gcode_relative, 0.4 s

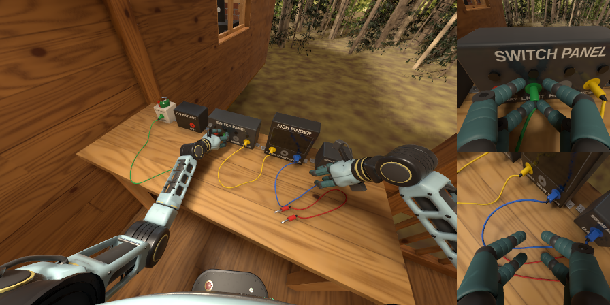R 436 -277 133, 45 23 -86, 47 -88 0, 20, tips 19 -18 131, 19 18 131, -19 18 131, -19 -18 131. L 685 82 64, 84 -41 -36, -44 -90 0, 23, tips 19 20 131, 19 -19 131, -19 -6 129, -19 12 132. Base. Camera 126 7 566, 67 5 -74, 8 -100 0

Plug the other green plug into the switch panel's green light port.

T1 G91 G1 X1.6 Y-0.4 Z-0.9 A0.0 B0.0 C0.0 S20.0
T2 G91 G1 X-9.3 Y3.8 Z-0.2 A0.0 B0.0 C0.0 S23.2
